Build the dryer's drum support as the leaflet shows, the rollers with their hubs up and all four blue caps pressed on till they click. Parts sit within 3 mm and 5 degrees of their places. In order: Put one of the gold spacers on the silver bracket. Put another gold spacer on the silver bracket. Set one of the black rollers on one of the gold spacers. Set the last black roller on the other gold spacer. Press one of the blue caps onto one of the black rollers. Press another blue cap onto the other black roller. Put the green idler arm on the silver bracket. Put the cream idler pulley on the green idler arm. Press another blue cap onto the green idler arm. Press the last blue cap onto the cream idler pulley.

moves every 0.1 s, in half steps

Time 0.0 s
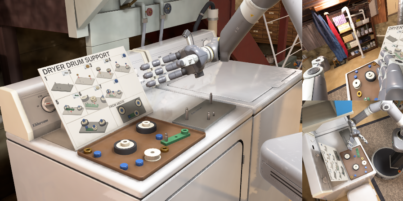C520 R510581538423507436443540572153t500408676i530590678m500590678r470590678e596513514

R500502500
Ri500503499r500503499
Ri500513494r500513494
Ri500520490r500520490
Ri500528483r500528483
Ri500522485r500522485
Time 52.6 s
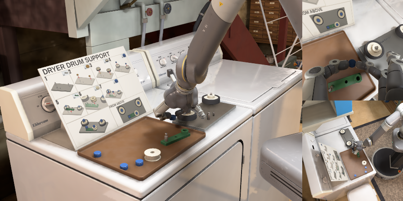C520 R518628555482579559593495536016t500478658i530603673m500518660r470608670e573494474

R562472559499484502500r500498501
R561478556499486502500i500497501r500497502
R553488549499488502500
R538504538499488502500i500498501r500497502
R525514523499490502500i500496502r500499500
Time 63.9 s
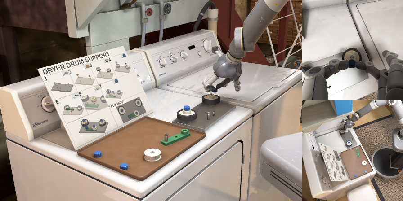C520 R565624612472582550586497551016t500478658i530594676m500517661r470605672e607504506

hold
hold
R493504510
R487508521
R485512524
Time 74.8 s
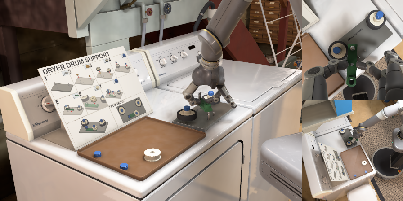C520 R548623571496593537599498515020t500476659i530599675m500519661r470607671e581493479

R524502525503536499500
R521502526500536500500e478512506
R521504526500536500500e478514510
R523502527500534500500
R522502525501534498500
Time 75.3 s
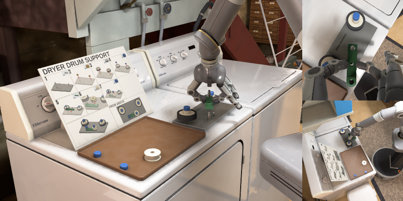C520 R554624578509593536598498481020t500476659i530599675m500519661r470607671e574497481

R522504525501536498500
R519508523500534500500
R517512522500534500500
R515514517501532498500
R509516510501528498500
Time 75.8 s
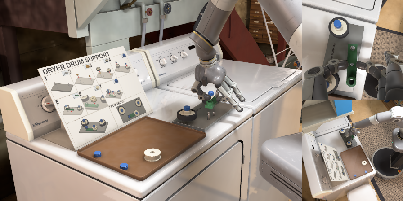C520 R559627584521593531587497451020t500476659i530599675m500519661r470607671e565504485

R504518506502524501500
R503518503502518501500
R502510501500510500500
hold
hold
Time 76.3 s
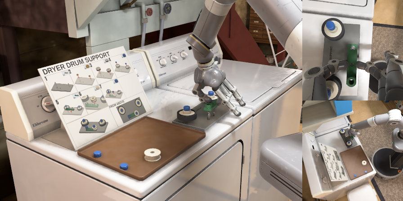C520 R560629585524593529581498441020t500476659i530599675m500519661r470607671e561508487

hold
R501510498
R502520496499500502500
R503524499
R502522501
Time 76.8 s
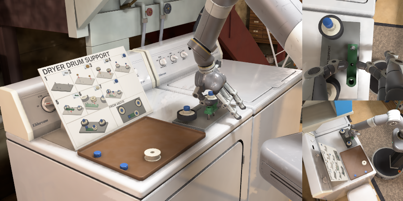C520 R560633584523593529581498441020t500476659i530599675m500519661r470607671e560509488

R501522498
R501520498
R501514498
hold
hold
hold
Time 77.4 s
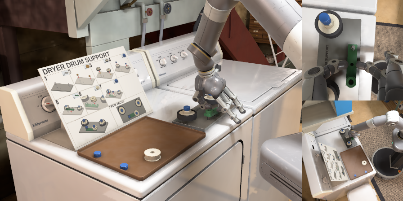C520 R560637584523593529581498441020t500476659i530599675m500519661r470607671e559511490

R501506498
R501514498
R501516498
R501514498
hold
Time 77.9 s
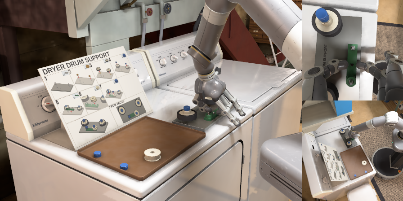C520 R560639584523593529581498441020t500476659i530599675m500519661r470607671e558512490

hold
R500504500500502500500t500513493m500482491r500501499
Rt500504498m500494497r500501500
Rt500499500m500501500r500501500
Rt500497500m500502500
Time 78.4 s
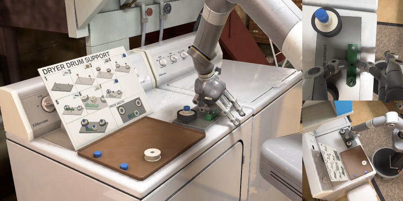C520 R560639584523593529580498440020t500476659i530599675m500519661r470606672e558512490

Rt500496500m500504500
R502498501t500495500m500505500
R500480500500496500500t500489500i500512492m500512500r500508494
R498462495502492501500t500488502i500518488m500515502r500507495
R485448479504482500500i500519487m500512502r500513490
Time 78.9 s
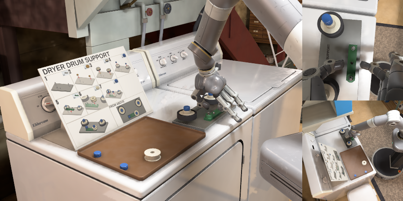C520 R560635584522593530582499443041t500466659i530609669m500530661r470608670e560509488

R470444459506472496500i500514489m500506502
R454456439508470497500i500509493e520450428
R443472428510470498500e517458425
R439486422508470497500i500503498
R437496419508472497500
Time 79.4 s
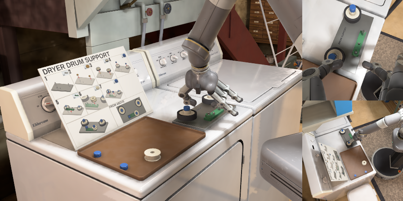C520 R545624565513589543596500470052t500461661i530624658m500537663r470615665e564498470

R436502421507472499500r500505496
R437504419507472499500
R438504420507474499500r500505496
R438506420507474499500r500505496
R438506422507474499500r500505496
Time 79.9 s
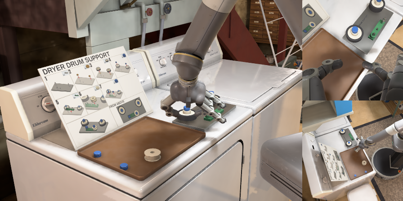C520 R527624543501586551600500496052t500461661i530624657m500537663r470620661e562495451

R438506422507474499500r500505495
R438506422507474499500
R438508420506474500500r500504496
R439508422506474500500r500503497
R442510426509474499500r500503497e492516421
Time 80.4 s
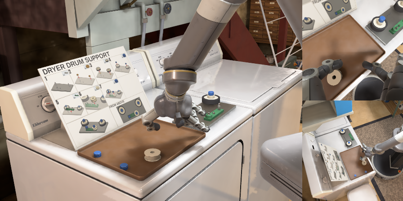C520 R510626522488582556598499521052t500461661i530624657m500536663r470620661e560497433

R443512428509474499500e488524415
R446516432506474500500r500503497e490526422
R460522451504478500500r500503497e488526441
R476526468504482500500r500506494
R489520485r500507494
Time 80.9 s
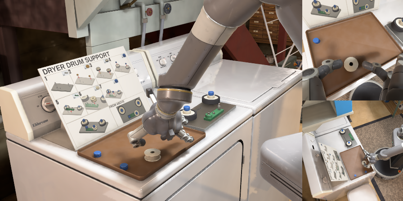C520 R499630508478579557591497540052t500461661i530624657m500536663r470618663e555505414

hold
Rr500504497
Rr500503497
R498506499
R500520500
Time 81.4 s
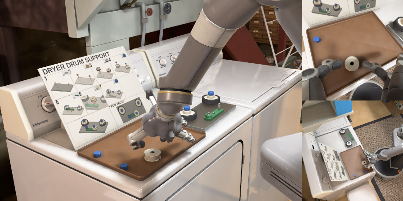C520 R499631508477579557591497540052t500461661i530624657m500536663r470624658e555506414

R502536501
R504542502
R502536501
R502522501
hold
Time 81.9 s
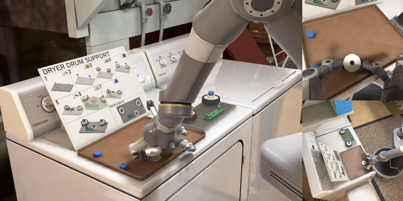C520 R499639508477579557591497540052t500461661i530624657m500536663r470625657e548511413

hold
R500502500
Rt500505497m500496497
Rm500495497
hold
Rm500497499
Rt500502500m500495500
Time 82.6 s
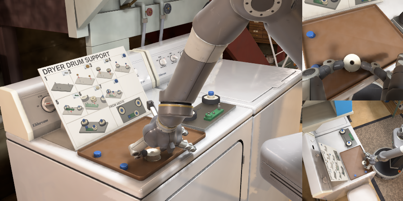C520 R499639508477579557591497540043t500466658i530624657m500532660r470625657e548511413

Rm500495500
Rt500497502m500495500
Rt500502500m500499499
Rt500506498i500498501m500494497r500497503
Rt500510496i500494505m500490495r500493506
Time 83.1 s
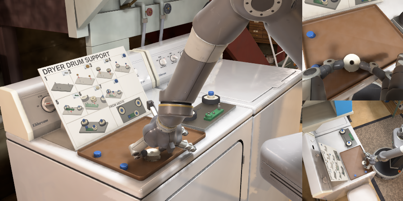C520 R499639508477579557591497540040t500466658i530624658m500529660r470625657e548511413

Rt500512495i500493506m500485493r500493506
Rt500511496i500492506r500492506
R500500500i500492506r500492506
R500498500i500492506r500492506
R501494503t500511495i500492505r500492505
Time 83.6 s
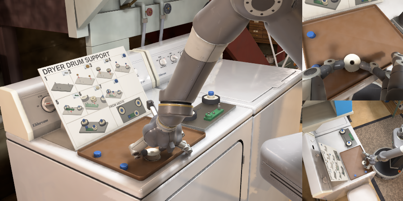C520 R499639508477579557591497541039t500466659i530613667m500529660r470613667e549511413

R506482507i500492505r500492505
R515470517i500492505r500492505
R534470543i500492505r500492505
R554476568500502500500i500493504r500493504
R563480581499504502500
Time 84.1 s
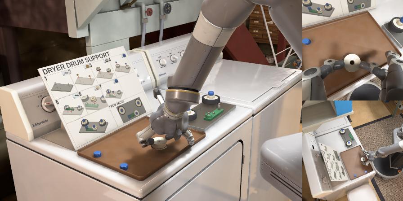C520 R506632517478579557592497540039t500466659i530600674m500529660r470601674e553505420

R565482582501504503500
R565482582502504501500
R565484582500504500500i500498500m500485494r500498501
R566484584500504500500
R567484583500504500500i500498501
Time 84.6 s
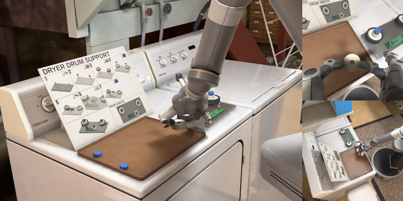C520 R524627540479579558593498537039t500467658i530597675m500529660r470598675e558497440

R564484579500504500500
R562484578500504500500
R558486574
R553488566500502500500
R550488562500504500500
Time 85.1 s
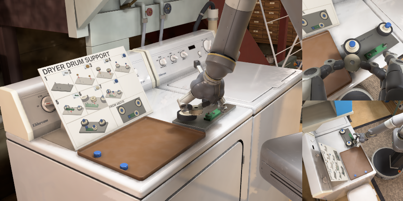C520 R541623560480579558594498535039t500467658i530596676m500529661r470597676e569493459

R547488559
R544490555500502500500
R543492553500502500500
R542492550
R541496548500502500500
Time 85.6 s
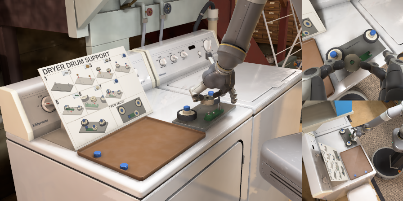C520 R553619576482579559595498533039t500467658i530596676m500529661r470597676e581491473

R540498549500504500500
R541502552
R543508553499502502500
R539518547501502503500
R527530533502502501500
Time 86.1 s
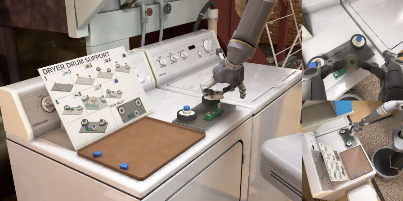C520 R563620589483579559595498530039t500467658i530596676m500529661r470597676e590493485

R513532516
hold
R504504502500502500500
hold
hold
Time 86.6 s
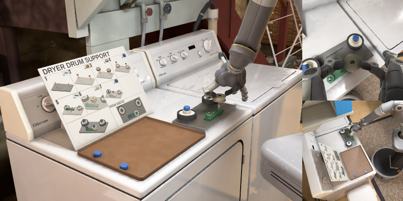C520 R566624592484579559596498529039t500467658i530596676m500529661r470597676e588495488

R500512500499500497500
R503518499
R501522498499500497500
R499524497
R500522500e478508501
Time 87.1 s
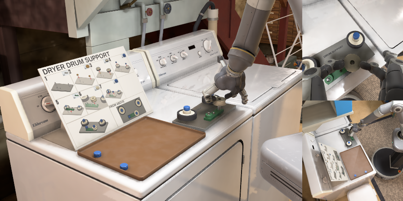C520 R566628592485580559596497529039t500467658i530596676m500529661r470597676e585498490

R502520501e480508502
Re491502501
R501504498
hold
hold
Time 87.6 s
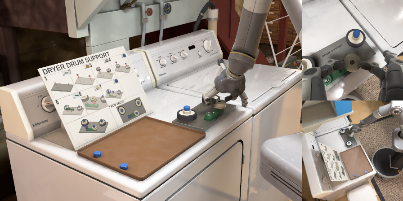C520 R566630592485580559596497529039t500467658i530596676m500529661r470597676e581499491

hold
hold
R500512500
R500520500
R500522500
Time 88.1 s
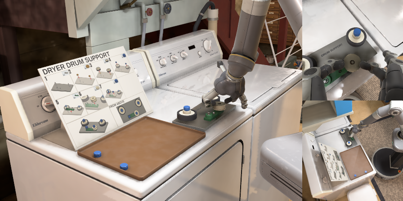C520 R566633592485580559596496529039t500467658i530596676m500529661r470597676e580500492

R502516501
R501510498
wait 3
Rt500508496i500499500m500488495
Rt500503499i500499500m500496499
Rt500499500i500501500m500501500
Rt500498500i500501500m500502500
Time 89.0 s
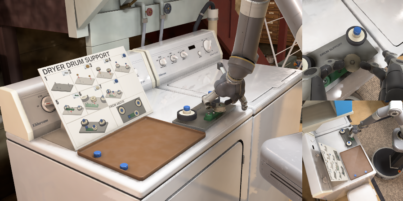C520 R566634592485580559596496529040t500467658i530596676m500529661r470597676e578501492

R500502500t500496500m500504500
Rt500495501m500505500
Rt500495502i500514492m500506502r500513492
R498500499t500497502i500521487m500504502r500517490
R495488496500496500500t500499501i500520487m500502501r500516490
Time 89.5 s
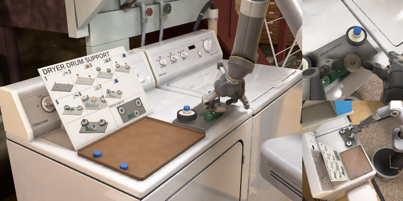C520 R566634592485580559596496529052t500461660i530611668m500536662r470610668e578501492

R488476486502490501500i500514490r500515489
R470476463502480501500i500510492r500511491
R450486440500470500500r500509493
R437494428499466502500
R435496427501464503500i500502498
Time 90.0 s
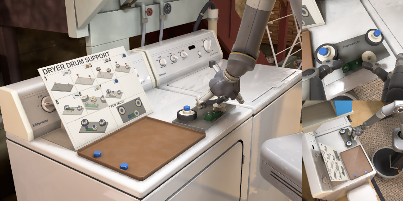C520 R554629579471579554586497551051t500462660i530624658m500536662r470624657e584495486

R435498427501462503500e516484472
R435500427499462502500e515486476
R437500428499464502500
R438500430499464502500
R438500430499462502500
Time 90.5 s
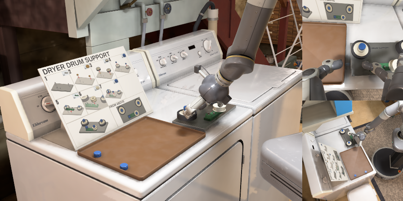C520 R536627559453578542563496577051t500462660i530624657m500536662r470624657e587492480

R440500431499462502500
R439500433501464503500
R439500433501464503500
R439500433499462502500e494498489
R440500436499462502500
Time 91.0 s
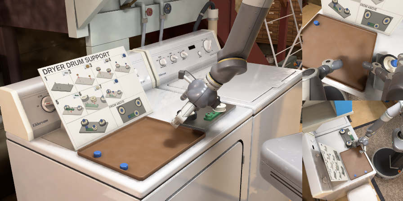C520 R519626540441577523532496595051t500462660i530624657m500536662r470624657e586491477

R439500433499464502500
R439500433499464502500
R439498433501464503500
R438498435501464503500
R437498432499462502500
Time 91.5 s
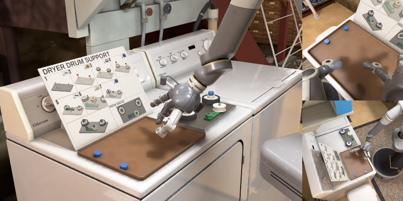C520 R504625523435576505502495600051t500462660i530624657m500536662r470624657e583492476

R436500432500464500500
R436502432500464500500
R437502432501464503500
R442506437501466503500
R446510443499468502500
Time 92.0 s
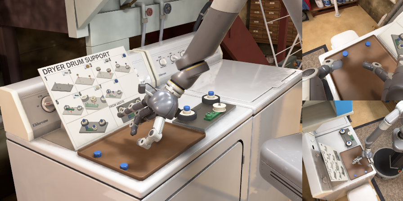C520 R485626502437576482466494594051t500462660i530624657m500536662r470624657e575495477

R450516449499468502500
R457524458499470502500
R473530471499476502500
R485532483499480502500
R494522493
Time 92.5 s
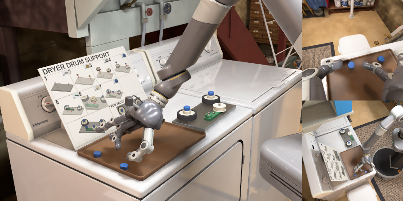C520 R477632493443575468445494583051t500462660i530624657m500536662r470624657e566502482

R500510500500498500500
hold
hold
R500512500t500504498m500496498
R500522500t500512498m500488498
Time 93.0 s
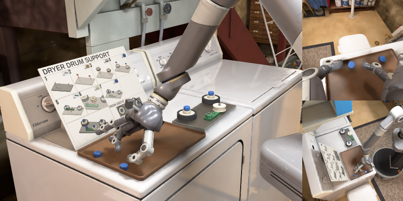C520 R477633493443575467444494583050t500462660i530624657m500536662r470624657e565503483

R500524500m500488498
R500524500t500509499m500494499
R500522500t500503499
R500520500t500504499i500498502m500496498r500499501
R500518500t500501500i500501500m500498500r500500499
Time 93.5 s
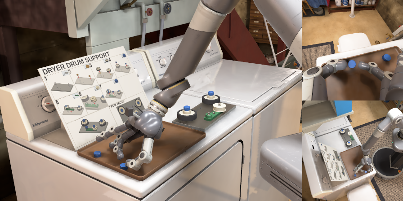C520 R477640493443575467444494583027t500474658i530624658m500524659r470624657e562506486

R500516500t500500499i500499501m500496499r500499500e493504497
R500512500t500504498i500496504m500491497r500496503
Rt500501500i500499500m500498500r500501500
Rt500500501i500502498m500503502r500502499
Rr500501499
